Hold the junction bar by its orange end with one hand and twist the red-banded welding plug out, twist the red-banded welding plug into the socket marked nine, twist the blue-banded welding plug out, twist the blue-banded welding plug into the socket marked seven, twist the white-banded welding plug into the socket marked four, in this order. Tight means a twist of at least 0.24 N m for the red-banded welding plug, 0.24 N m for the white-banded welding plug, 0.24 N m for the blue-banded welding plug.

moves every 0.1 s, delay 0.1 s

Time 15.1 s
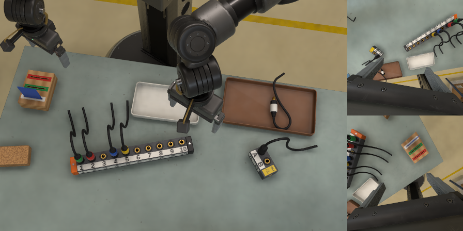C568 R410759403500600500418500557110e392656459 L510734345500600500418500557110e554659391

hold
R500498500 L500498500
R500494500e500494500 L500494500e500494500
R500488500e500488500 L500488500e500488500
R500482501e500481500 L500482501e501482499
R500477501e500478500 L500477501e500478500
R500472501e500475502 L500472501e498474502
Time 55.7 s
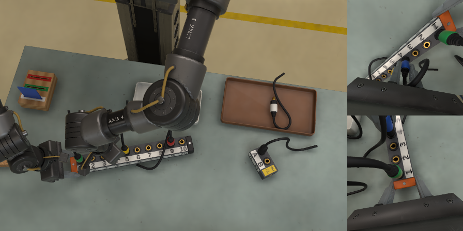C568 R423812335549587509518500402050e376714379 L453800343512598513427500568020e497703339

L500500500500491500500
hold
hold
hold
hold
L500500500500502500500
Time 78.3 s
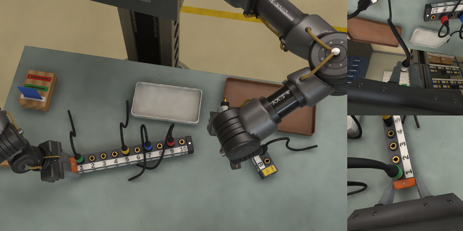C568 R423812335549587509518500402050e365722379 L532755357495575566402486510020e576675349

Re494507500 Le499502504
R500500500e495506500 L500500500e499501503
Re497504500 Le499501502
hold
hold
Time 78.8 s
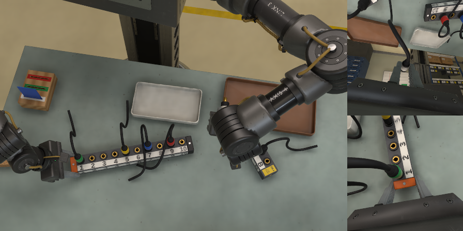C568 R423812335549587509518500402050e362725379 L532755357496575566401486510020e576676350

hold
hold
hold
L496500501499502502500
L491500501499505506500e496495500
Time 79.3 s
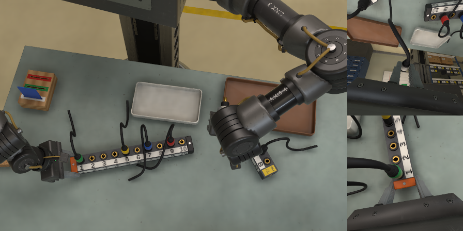C568 R423812335549587509518500402050e362725379 L532755357496575566402486510020e576676350

L481499500499510511500e491491498
L473498499499514517500e488493495
L465497498498519523500
L460498496498522527500
L458498495497524529500
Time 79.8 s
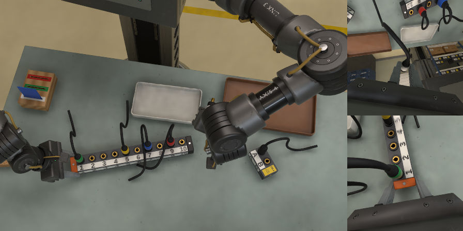C568 R423812335549587509518500402050e362725379 L520754357491575566413461532020e572674349

L457498495496524529500
L457498495495524529500
L458498495494524529500
L458498494494524530500
L457498494493523530500
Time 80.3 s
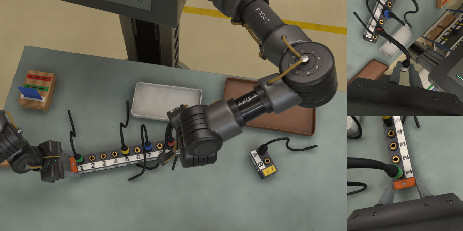C568 R423812335549587509518500402050e362725379 L499754354483573566461433563020e562676343

L457498494492523530500
L458498495492523529500
L457498494491523529500
L457498494491523529500
L458498494490522529500
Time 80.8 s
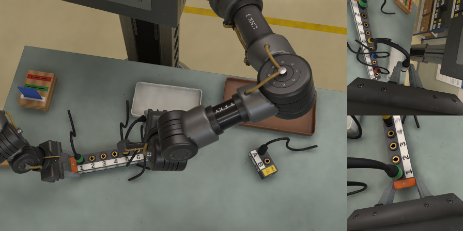C568 R423812335549587509518500402050e362725379 L478753351473570566523438575020e552678338

L458498495489522530500e478504494
L458498495488522529500e476501495
L458499494488521529500e475502495
L460502494489520527500e476506494
L465509495490517524500
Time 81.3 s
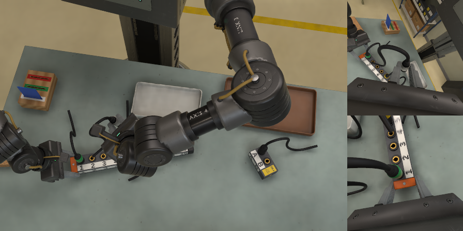C568 R423812335549587509518500402050e362725379 L458752349465567566573476564020e540680335

L475521496492513518500
L483533497494509512500
L492544498497505506500
L497551498
L501553497499501500500
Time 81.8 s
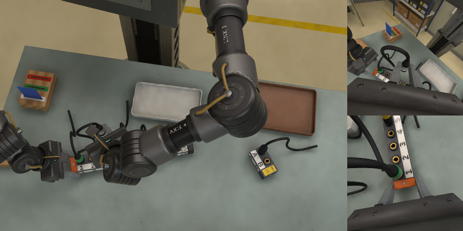C568 R422812335549587509518500402050e362725379 L448766348462565566586500550020e530688332

L503550495
L506544493
L507537490500500500500
L509528490
L508520491
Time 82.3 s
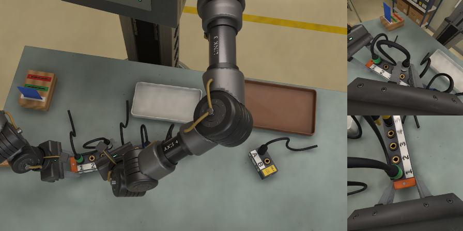C568 R422812335549587509518500402050e362725379 L450788344462565566587500550020e524703331

L507514495
L504510498
L502505500
L501503500
hold
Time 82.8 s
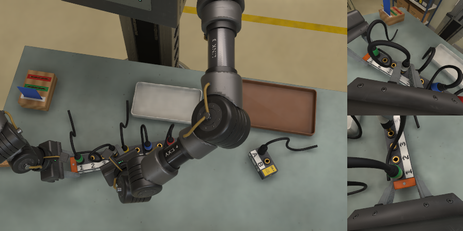C568 R422812335549587509518500402050e362725379 L452794342462565566587500550020e523707331

hold
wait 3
L500500500
L499502500499500501500
L499503500
L500503500
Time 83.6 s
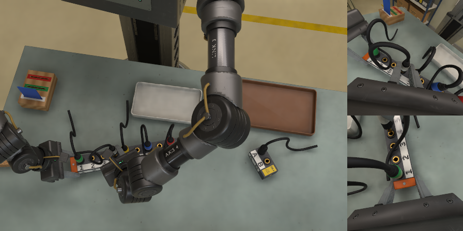C568 R422812335549587509518500402050e362725379 L452795342462565566587501550020e523707331

L500503500
L500504500
L500504500
L500505500
L500507500
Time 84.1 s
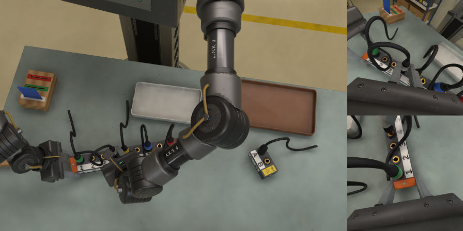C568 R422812335549587509518500402050e362725379 L452796342462565566587501549020e523709331

L500507500
L500505500
hold
L500501500
hold
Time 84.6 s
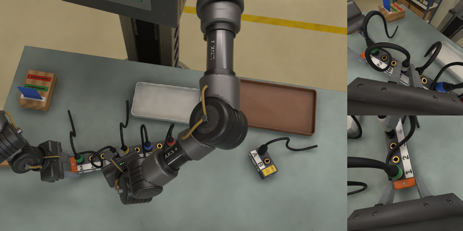C568 R422812335549587509518500402050e362725379 L452799342462565566587501550020e522710331

hold
L500501500500505500500
L500501500500510500500
L500501500499515500500
L500501500499516500500
L500501500499517500500
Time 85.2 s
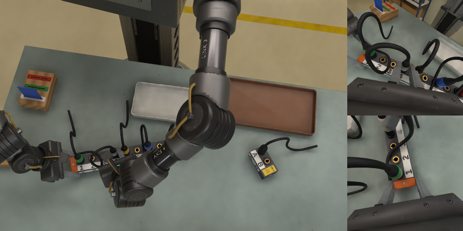C568 R423812335549587509518500402050e362725379 L452799342471565570593501537020e515709332

L500501500499517500500
L500501500499516500500
L500501500499513500500
L500501500500508500500
hold
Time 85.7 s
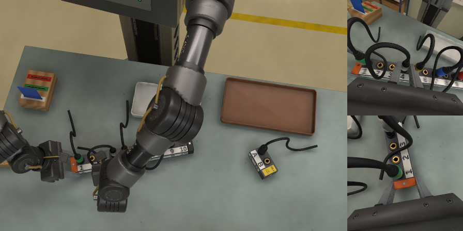C568 R423812335549587509518500402050e362725379 L452799342489565575599501514020e498708335

hold
hold
L500500500
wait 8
L500500500500500500510
L500500500500500500505
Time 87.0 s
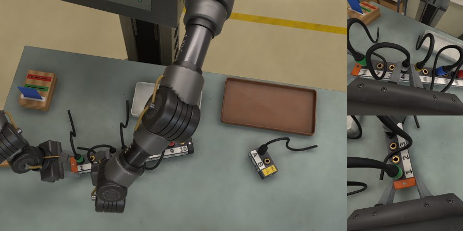C568 R423812335549587509518500402050e362725379 L452799342491565576599501511020e496708335

hold
hold
hold
L500499498
L500497496
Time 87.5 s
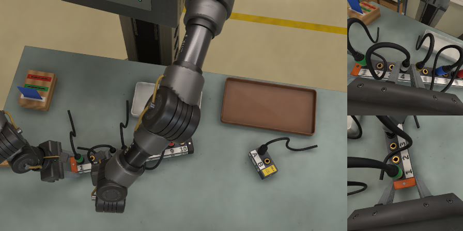C568 R423812335549587509518500402050e362725379 L453799342491565576599501511025e496708335

L500494493
L501489490498500500500
L501484488496500499500
L502477487491500499500
L501471489486500498500
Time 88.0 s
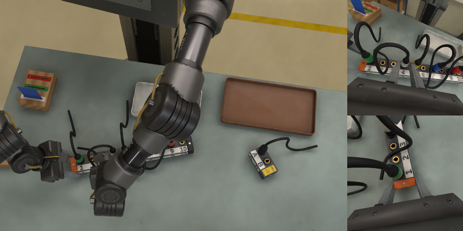C568 R423812335549587509518500402050e362725379 L453794338491568573599501511025e496704335

L501467491480500497500e515453500
L501466494475499496500e522454501
L501468496474496494503e524459502
L501474499475490492500e522470502
L500483502480482490505e515481502
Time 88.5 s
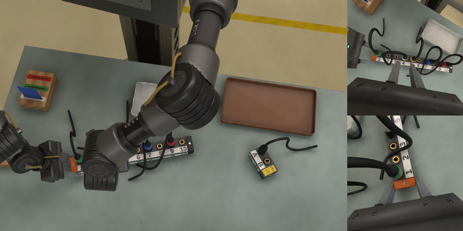C568 R423812335549587509518500402050e362725379 L453778334494590543599499515026e505683335

L499491504485475489500e509490501
L499496506489469489500
L499498508491466490500
L499500509492465491505
L499500509493465492500
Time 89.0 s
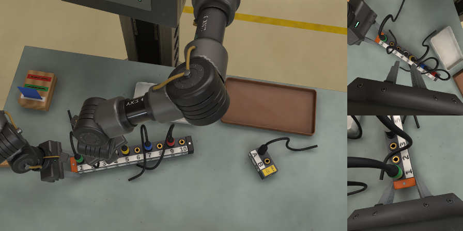C568 R423812335549587509518500402050e362725379 L453775337497598519580491559035e510678336

L499500509493464494500
L498499508492464495500e496499501
L499500508492466496500e493498502
L499503507493470497500
L499506506494476498500
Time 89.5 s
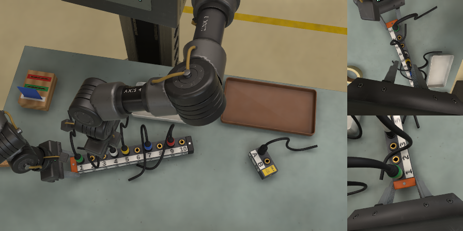C568 R423812335549587509518500402050e361725379 L452775341499600505532496595035e508678336

L500508504496484499500
L500508502498491499500
L500507501
L500505500
hold
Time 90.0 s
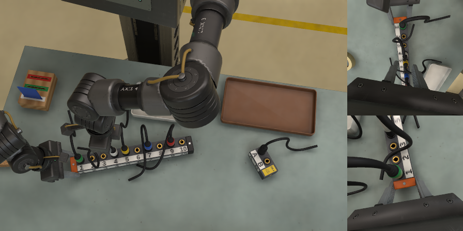C568 R423812335549587509518500402050e361725379 L452778342501600500512500599035e506681336

hold
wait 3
L500503500
L500508500
L501516500500500501500
L500523500
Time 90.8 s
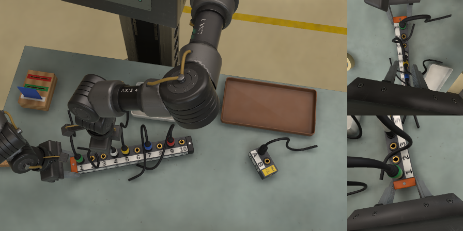C568 R423812335549587509518500402050e361725379 L452779342501600500512500599035e506683335

L500528500
L500530500
L500528500
L500524500e496515499
L500521501
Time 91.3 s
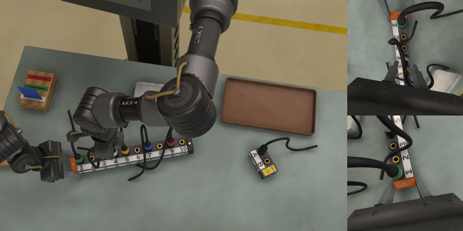C568 R422812335549587509518500402050e361725379 L452791342500600500512500599035e505693334

L500517500
L500513500
L500508500
hold
hold
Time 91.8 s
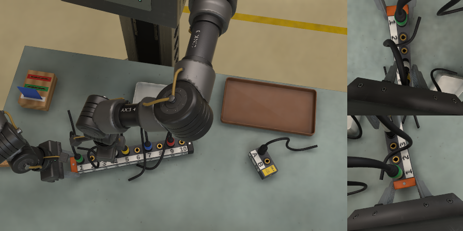C568 R422812335549587509518500402050e361725379 L452800342500600500512500599035e503698334

L500500500
L500500500500500500465
hold
hold
hold
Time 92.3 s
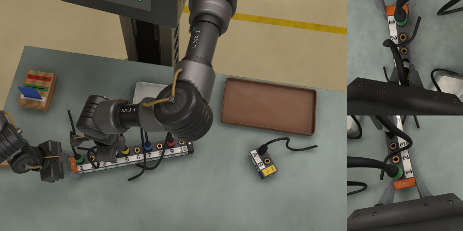C568 R422812335549587509518500402050e361725379 L452801342500600500512500599020e503698334

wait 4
L500500500500506500500
L500500500500514500500
L501500500500526500500
L501500500500535500500
L501500500500542500500e495489502
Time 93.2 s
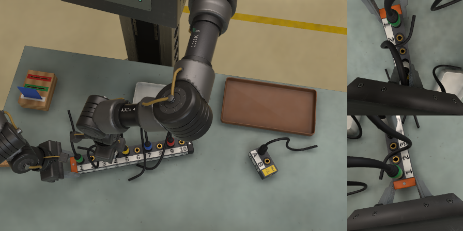C568 R422812335549587509518500402050e361725379 L452801342500600500530500595020e503697334

L501500500500545500500
L501500500500546500500
L501500500500546500500
L501500500500546500500e493489503
L501500500500546500500e495495502
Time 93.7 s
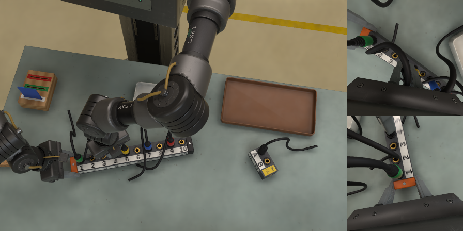C568 R422812335549587509518500402050e362725379 L452801342500600500587500550020e500693335

L501500500500545500500
L501500500500542500500
L500500500500536500500
L500500500500529500500e502504499
L500500500500523500500
